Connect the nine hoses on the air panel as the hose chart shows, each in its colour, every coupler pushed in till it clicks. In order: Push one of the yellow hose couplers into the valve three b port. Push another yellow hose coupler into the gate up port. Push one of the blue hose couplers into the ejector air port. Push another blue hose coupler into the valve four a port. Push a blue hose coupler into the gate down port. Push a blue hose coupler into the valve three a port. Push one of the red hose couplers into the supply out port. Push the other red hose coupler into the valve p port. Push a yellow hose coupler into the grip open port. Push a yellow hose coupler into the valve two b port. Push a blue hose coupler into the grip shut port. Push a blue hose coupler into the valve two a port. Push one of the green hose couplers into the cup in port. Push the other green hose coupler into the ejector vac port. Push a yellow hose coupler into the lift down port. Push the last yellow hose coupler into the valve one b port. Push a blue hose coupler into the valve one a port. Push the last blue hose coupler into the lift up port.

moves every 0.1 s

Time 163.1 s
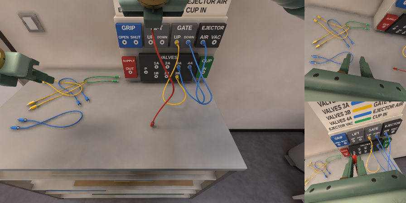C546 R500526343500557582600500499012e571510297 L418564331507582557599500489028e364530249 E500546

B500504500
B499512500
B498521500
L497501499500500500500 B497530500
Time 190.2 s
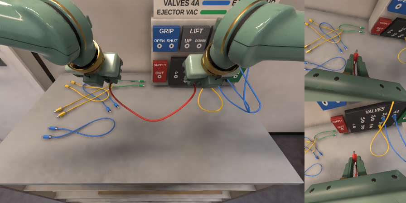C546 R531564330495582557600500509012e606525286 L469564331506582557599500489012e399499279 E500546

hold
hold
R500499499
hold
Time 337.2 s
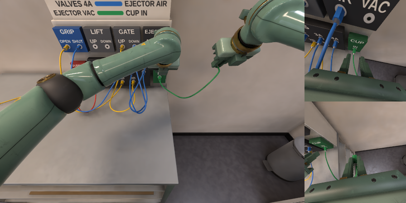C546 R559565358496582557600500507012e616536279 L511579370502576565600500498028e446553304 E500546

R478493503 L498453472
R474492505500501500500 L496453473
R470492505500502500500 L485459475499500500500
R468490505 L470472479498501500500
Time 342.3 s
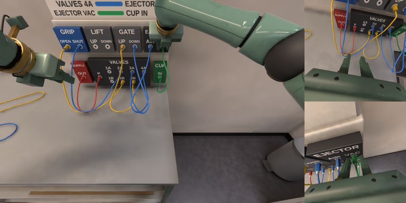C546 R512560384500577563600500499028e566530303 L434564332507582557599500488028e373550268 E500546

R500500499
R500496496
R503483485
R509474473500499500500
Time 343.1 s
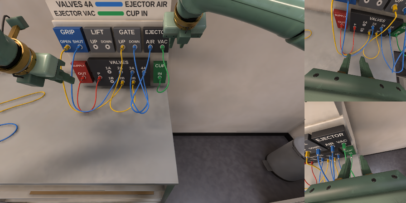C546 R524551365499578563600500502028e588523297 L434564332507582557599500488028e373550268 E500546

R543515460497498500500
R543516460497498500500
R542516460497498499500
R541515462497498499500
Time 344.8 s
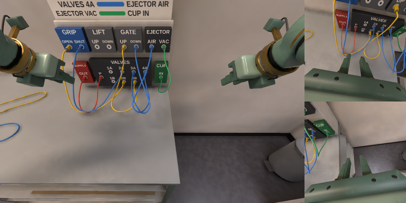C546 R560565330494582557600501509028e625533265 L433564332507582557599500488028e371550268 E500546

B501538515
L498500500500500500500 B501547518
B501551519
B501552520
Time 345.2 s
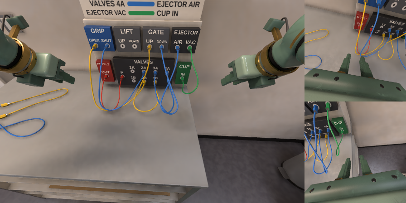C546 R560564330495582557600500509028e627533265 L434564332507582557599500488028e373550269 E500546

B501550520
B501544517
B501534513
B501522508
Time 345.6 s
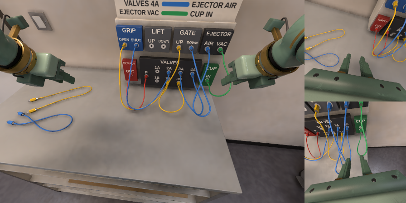C546 R561564330495582557600500509028e628533265 L434564332507582557599500488028e374550269 E500546

B501511504
B501510504
B503520508
B505533513
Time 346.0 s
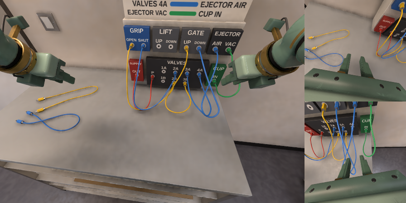C546 R560564330494582557600501509028e625533266 L433564332506582557599501488028e371550269 E500546

B506544517
B507552520
B507554521
B507553521
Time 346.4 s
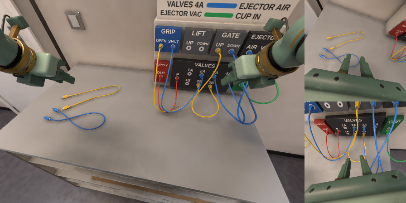C546 R560564330495582557600500509028e627533265 L434564332507582557599500488028e373550269 E500546

B506547518
B505538514
B504525510
B502511505
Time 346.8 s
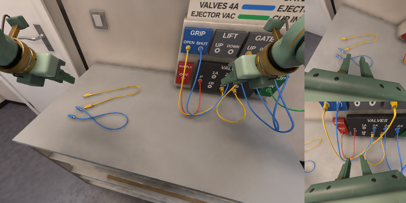C546 R561564330495582557600500509028e628533265 L434564332507582557599500488028e374550269 E500546

B502510504
L502499499 B505520508
B509533513
B512544517
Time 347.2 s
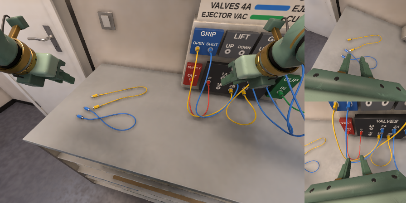C546 R560564330494582558600500509028e626533266 L433564332506582557599500488028e372550269 E500546

B513551519
B514554520
B513552520
B512546518
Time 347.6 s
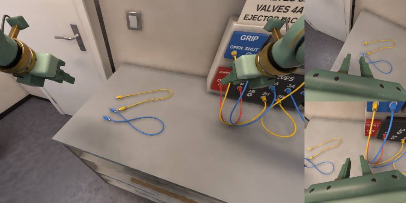C546 R560564330495582557600500509028e627533265 L434564332507582557599500488028e373550268 E500546

B510537514
B506523509
B502510504
hold
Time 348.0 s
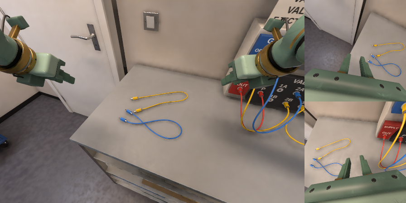C546 R560564330495582557600500509028e627533265 L434564332507582557599500488028e373550268 E500546

hold
hold
hold
hold
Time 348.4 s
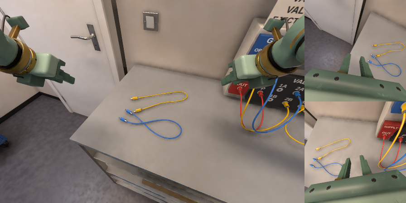C546 R560564330495582557600500509028e627533265 L434564332507582557599500488028e373550268 E500546

hold
hold
hold
R486504503500491500500
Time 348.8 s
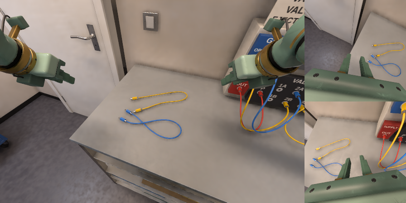C546 R560564330495582557600500509028e627533265 L434564332507582557599500488028e373550268 E500546

R471509507500481500500
R461513509500475500500
R456514510500471500500
R453515510500469500500
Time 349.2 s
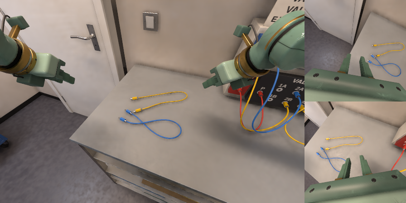C546 R545570334476582551590500543028e622537273 L434564332507582557599500488028e373550269 E500546

R453515510501469501500
R454515509501470501500
R455514508500469501500
R454515508500469501500
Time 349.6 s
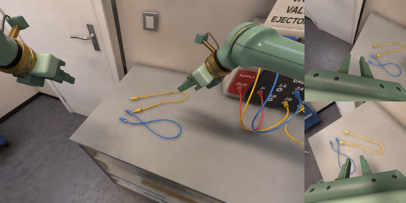C546 R525576339455582535561500579028e612545284 L434564332507582557599500488028e373550269 E500546

R454515509501469501500
R455515508501469500500
R456515508500469500500
R456515508500470501500
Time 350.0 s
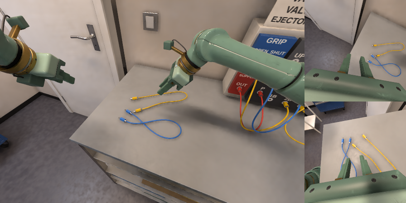C546 R505583343444582510519500598028e594551296 L434564332507582557599500488028e373550269 E500546

R457516508500470501500
R462523507501473500500
R467529506501477500500
R477533503501483500500
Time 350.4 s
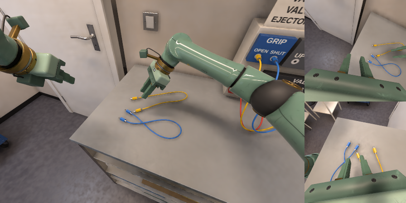C546 R488594346444582486477501597028e570557302 L434564332507582557599500488028e373550269 E500546

R487534501501491500500
R495531501501496500500
R498524500
R499513500
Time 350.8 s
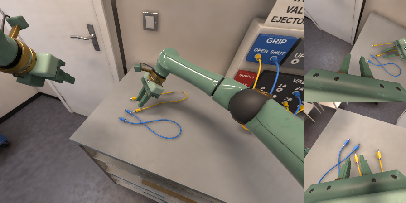C546 R485607347446582482468500595028e562563301 L434564332507582557599500488028e373550268 E500546

R500504500500500500500
hold
hold
hold
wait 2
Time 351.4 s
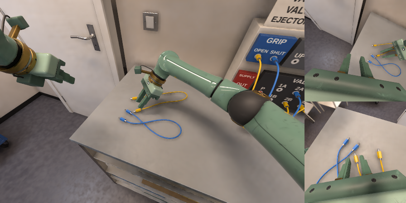C546 R485608347446582482468500595028e561564301 L434564332507582557599500488028e373550268 E500546

R499499500
hold
hold
hold
R498507498500498500500
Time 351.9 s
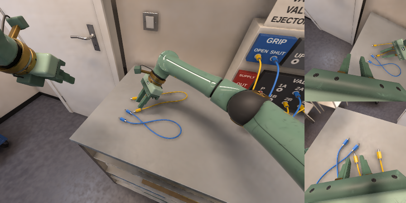C546 R484608347446582482468500595028e561564301 L434564332507582557599500488028e373550268 E500546

R496515498500497500500
R496518498500497500500
R498516499
R500512499501499500500
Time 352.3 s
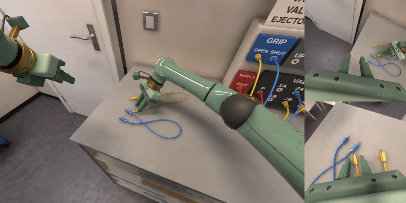C546 R483615346447582479464500593028e557567300 L434564332507582557599500488028e373550268 E500546

R500509499
R500506500
R500501500500500500500
hold
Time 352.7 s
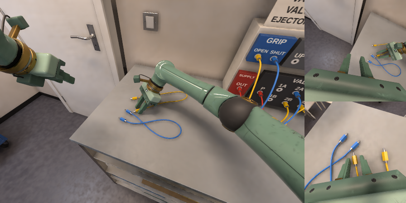C546 R483618346447582479464500593028e556568300 L434564332507582557599500488028e373550269 E500546

hold
R500500500500500500472
hold
hold
hold
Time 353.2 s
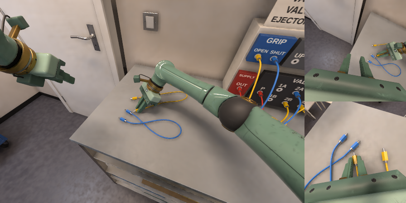C546 R483618347447582479464500593014e556568300 L434564332507582557599500488028e373550268 E500546

R500497499
R500483499500501500500
R501467500500502501500e512484506
R502455500499504502500
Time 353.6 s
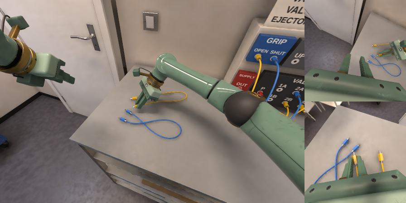C546 R483611347446582480465500594014e559564301 L434564332507582557599500488028e373550268 E500546

R502449500499507502500
R503446501499510503500
R505445501498514505500
R506445502498519507500
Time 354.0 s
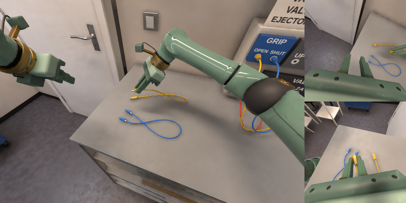C546 R484588347440579488481500598014e569555303 L434564332507582557599500488028e373550268 E500546

R507445504499522508500
R509445504500525509500e533478496
R510445505501527509500e532475494
R510446505502527509500e527474493
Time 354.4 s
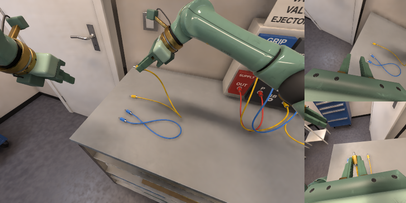C546 R489560350430569518524499597014e583546301 L434564332507582557599500488028e373550268 E500546

R511446505503527509500
R512445506504528509500
R513446506504527509500
R513446505505527508500
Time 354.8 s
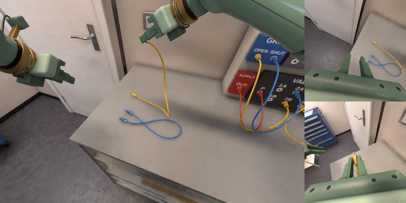C546 R494536352436558550562500579014e591532297 L434564332507582557599500488028e373550268 E500546

R514446505506528507500
R514445506507528506500
R515445505508528506500
R516445504508528505500
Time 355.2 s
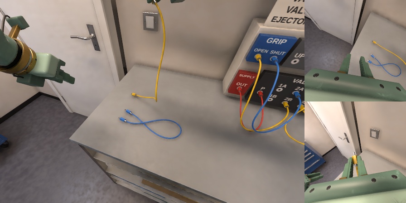C546 R501512355459545579589500546014e590515293 L434564332507582557599500488028e373550269 E500546

R516447504508527503500
R516451503508526502500
R515455502507524502500
R513462501506520501500
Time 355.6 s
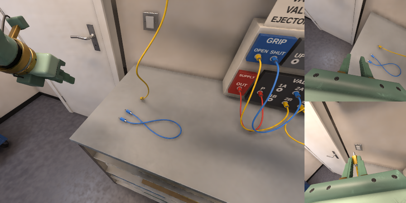C546 R507491356490534593599500511014e581499288 L434564332507582557599500488028e373550269 E500546

R510469501505516500500
R506482500503510500500
hold
hold
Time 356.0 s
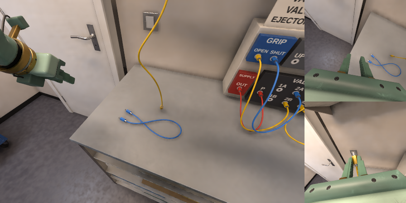C546 R509485356501531595600500499014e575493285 L434564332507582557599500488028e373550269 E500546

hold
R500500500
hold
hold
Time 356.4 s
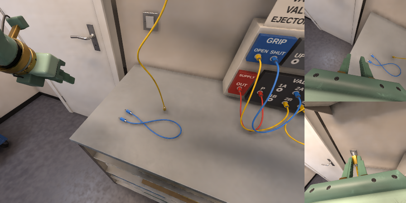C546 R510485356501531595600500499014e575493285 L434564332507582557599500488028e373550268 E500546

hold
hold
hold
hold
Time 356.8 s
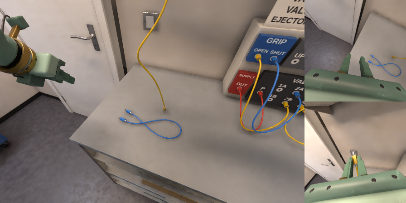C546 R509485356501531595600500499014e575493285 L434564332507582557599500488028e373550268 E500546

hold
hold
R505515489497500500500
R510531478493501500500e518499494
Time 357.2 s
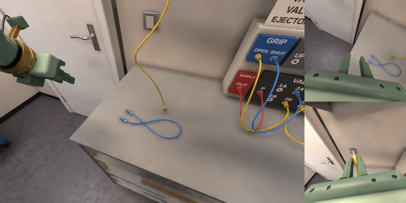C546 R511490353501534594600500499014e577493285 L434564332507582557599500488028e373550268 E500546

R514540472491502500500e520497491
R516545469489502500500
R519548469488503500500
R523550471487503500500
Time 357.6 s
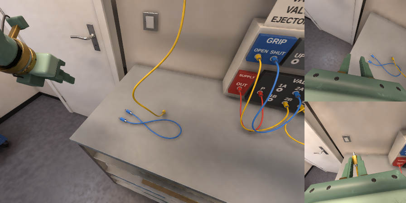C546 R518509340504547588600500496014e586493281 L434564332507582557599500488028e373550268 E500546

R527549475487503500500
R531549479486504501500
R535549484486504501500
R538547488486504501500
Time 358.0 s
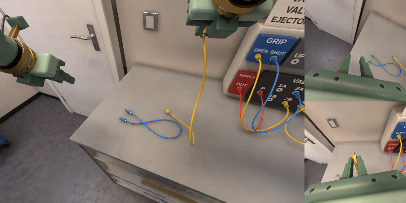C546 R532531332507563577600500491014e598498278 L434564332507582557599500488028e373550268 E500546

R541544493486504501500
R542542497487504501500
R540538499488504501500
R536533499490504501500
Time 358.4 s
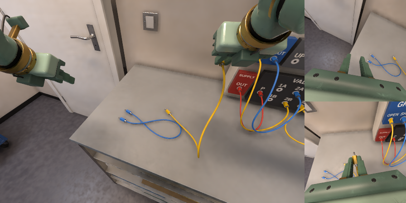C546 R550549331510577564599500485014e612510274 L434564332507582557599500488028e373550268 E500546

R531528499491504501500
R525522499493503501500
R514513499496502501500
hold
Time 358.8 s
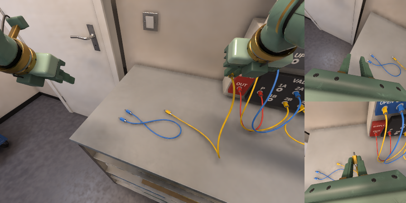C546 R559557331510582557598500482014e619518270 L433564332507582557599500488028e372550268 E500546

hold
hold
hold
hold
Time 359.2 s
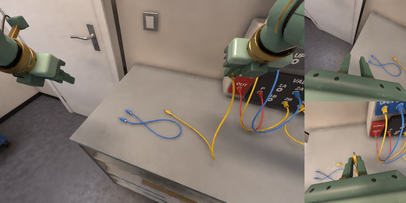C546 R559557331511582557598500481014e619518270 L434564332507582557599500488028e373550268 E500546

hold
hold
hold
hold
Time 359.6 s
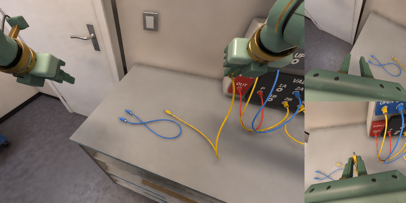C546 R559557331511582557598500481014e619518270 L434564332507582557599500488028e373550269 E500546

hold
hold
hold
hold
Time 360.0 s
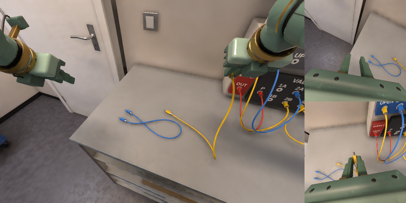C546 R559557331511582557598500481014e619518270 L434564332507582557599500488028e373550269 E500546

hold
hold
hold
hold
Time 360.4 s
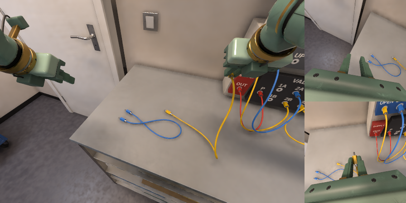C546 R559557331511582557598500481014e619518270 L434564332507582557599500488028e373550268 E500546

hold
hold
hold
L515507502500495500503
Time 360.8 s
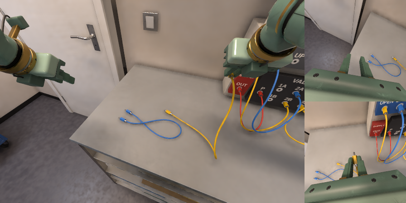C546 R559557331511582557598500481014e619518270 L434565332506582557599500489028e373550269 E500546

L531516506500490500500
L543521508500488500500
R501500500 L547524508500487500500
L549525508501485500500
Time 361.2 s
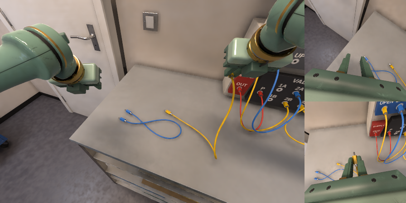C546 R559557331511582557598500481013e619517270 L453575335495582557600500509031e386551285 E500546

L549524508501485500500
L550525508500485500500e554500534
L550526508500485499500
L550525508500486499500
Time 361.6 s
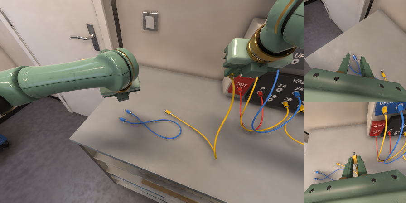C546 R559557331511582557598500481013e619518270 L475587339481582554595501532031e410550300 E500546

L550525508500486499500
L549525507501486499500e561507511
L550525506501487499500e562511505
L550524505500490499500e560513500
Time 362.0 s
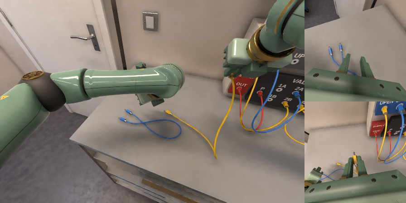C546 R559557331511582557598500481013e619518270 L497598342470582550586500551031e438552305 E500546

L548523503500492499500e557515494
L542520502500495499500
L537516501500498499500
L531514500
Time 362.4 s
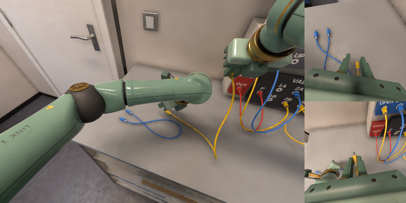C546 R559557331511582557598500481013e619518270 L515606343467582547582501557031e461557301 E500546

L524511499500500499500
L513506499
L504502499
hold
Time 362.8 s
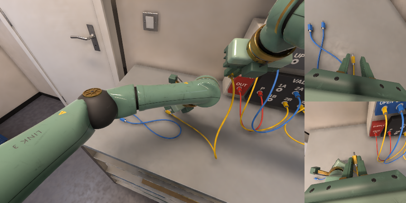C546 R559557331511582557598500481013e619518270 L520608343467582547582500557031e468559298 E500546

hold
hold
hold
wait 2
L499500501
